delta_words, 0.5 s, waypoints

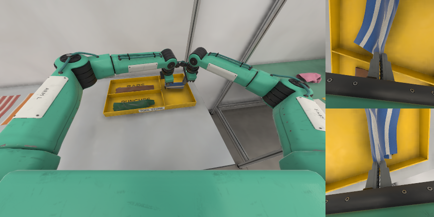R 146 467 590, -13 95 28, -14 -30 94, 3. L 33 467 573, 4 95 30, 16 29 -94, 3. Base. Head 0 52. Camera 1354, 0 79 61, 100 0 0

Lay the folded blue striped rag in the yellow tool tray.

R right 6 down 28 near 44 tipaway 5 tipleft 1 close 2 L right 6 down 29 near 43 tipaway 5 tipleft 1 close 3 B500500500 E500500
